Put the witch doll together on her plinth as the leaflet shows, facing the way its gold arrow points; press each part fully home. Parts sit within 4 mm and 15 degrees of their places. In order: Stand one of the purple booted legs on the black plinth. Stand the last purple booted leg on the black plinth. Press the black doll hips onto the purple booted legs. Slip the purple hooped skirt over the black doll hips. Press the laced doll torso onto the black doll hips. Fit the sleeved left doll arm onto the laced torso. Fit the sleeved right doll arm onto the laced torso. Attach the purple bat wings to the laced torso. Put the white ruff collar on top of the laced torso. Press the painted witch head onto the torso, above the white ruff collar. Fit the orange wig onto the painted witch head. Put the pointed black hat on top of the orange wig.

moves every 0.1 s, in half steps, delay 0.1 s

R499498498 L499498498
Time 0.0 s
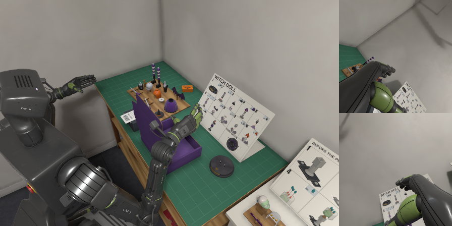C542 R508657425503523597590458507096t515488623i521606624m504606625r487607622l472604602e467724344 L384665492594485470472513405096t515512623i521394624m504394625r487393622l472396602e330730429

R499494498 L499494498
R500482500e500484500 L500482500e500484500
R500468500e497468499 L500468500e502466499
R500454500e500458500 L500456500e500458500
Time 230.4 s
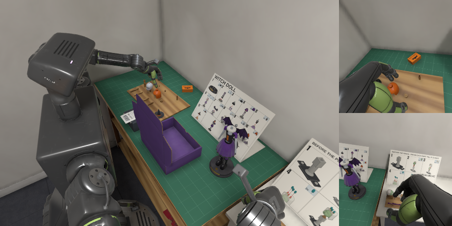C542 R552652327484588546594500533017t515524624i516569626m506543575r490540566l479539560e479632251 L473690534532594492475500403061t515491625i524416626m506416626r490460566l478461560e377629498

Re498500501 L441522583501490497500e476508490
L441522583501490497500
L444522584501492497500
L445526581500492500500
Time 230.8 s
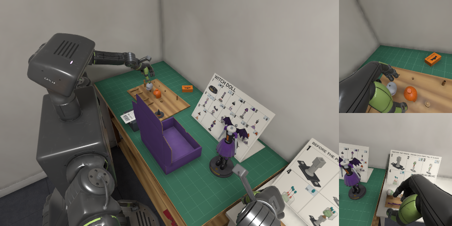C542 R551652327484588545594500533017t515524624i516569626m506543575r490540566l479539560e479632251 L462695550534594494481500402061t515491625i524416626m506416626r490460566l478461560e374630497

L451534573499492498500
L464542559499494498500
L485546534502496499500
L501546511
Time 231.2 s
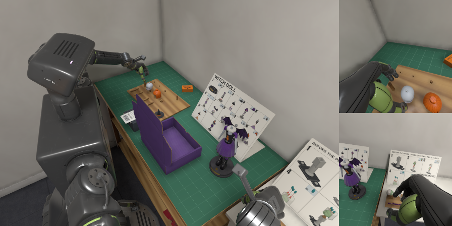C542 R551652327485588545594500533017t515524624i516569626m506543575r490540566l479539560e479632251 L453703565535593494486500401061t515491625i524416626m506416626r490460566l478461560e376630498

L504528500
hold
L499496498
hold
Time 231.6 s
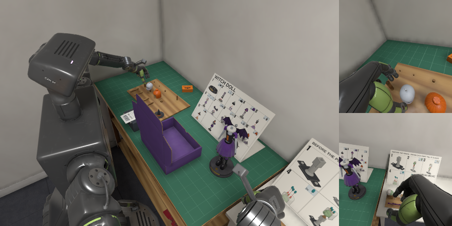C542 R552652327484588545594500533017t515524624i516569626m506543575r490540566l479539560e479632251 L453709566535594495486500401061t515491625i524416626m506416626r490460566l478461560e380630500

hold
hold
L501498497
L503498496
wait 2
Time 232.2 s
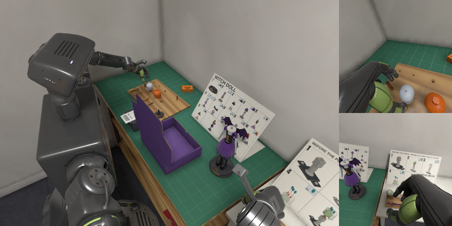C542 R552652327484588545594500533017t515524624i516569626m506543575r490540566l479539560e479632251 L454709566535593495486500401061t515491625i524416626m506416626r490460566l478461560e381630500

L499496498
hold
L501504497
L505518497
L509528495498500501500
L513532495498498501500
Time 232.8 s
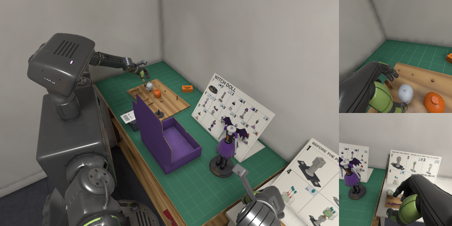C542 R551652327484588545594500533017t515524624i516569626m506543575r490540566l479539560e479632251 L454711566535593495486500401061t515491625i524416626m506416626r490460566l478461560e382631500

L511532496
L509528495
L507520496
hold
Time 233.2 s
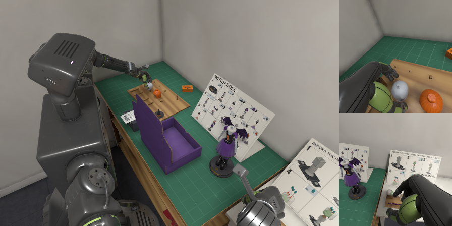C542 R552652327484588545594500533017t515524624i516569626m506543575r490540566l479539560e479632251 L457718565535594495487499401061t515491625i524416626m506416626r490460566l478461560e388632502

hold
hold
Lt500497500i500504500m500505500
hold
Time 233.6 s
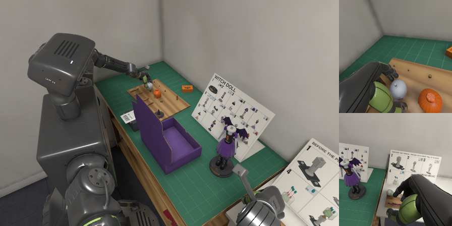C542 R552652327484588545594500533017t515524624i516569626m506543575r490540566l479539560e479632251 L458719565535594495487499401060t515491625i524416626m506416626r490460566l478461560e389632502

Li500505500m500505500
Lt500497500i500505500m500505500
Li500505500m500505500
Lt500497500i500506500m500505500
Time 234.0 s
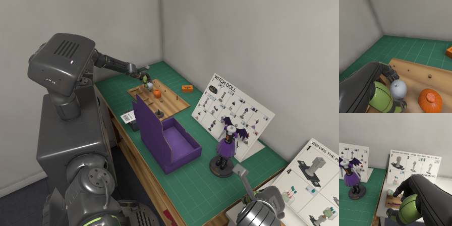C542 R552652327484588545594500533017t515524624i516569626m506543575r490540566l479539560e479632251 L458719565535594495487499401050t515488625i524422626m506423626r490460566l478461560e389632502

Lt500496500i500506500m500506500
Lt500496500i500506500m500506500
Lt500495500i499500500m500501500
Lt500499499i500502499m500501499
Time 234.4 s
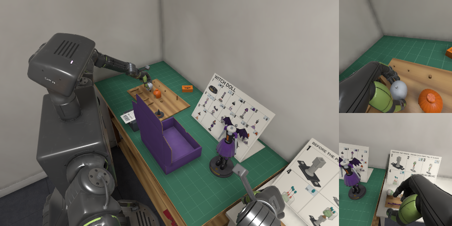C542 R552652327484588545594500533017t515524624i516569626m506543575r490540566l479539560e479632251 L458719565535594495487500401041t515484625i524427626m506428626r490460566l478461560e389632502

Lt500488498i499508499m500507498r500500499l501500499
Lt501476494i499515496m500514495r500500497l501500497
Lt503465490i498519495m500518494
Lr500500497l501500497
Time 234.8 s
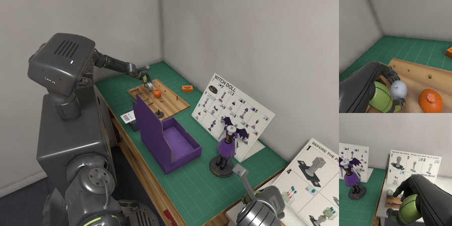C542 R552652327484588545594500533017t515524624i516569626m506543575r490540566l479539560e479632251 L458719565535594495487500401038t515482624i524429625m506429625r490460564l479461558e389632502

Lt504466490i497519495m499518494r500500497l501499497
hold
L499490498t504466489r500500497l500500498
L499476498l500500498
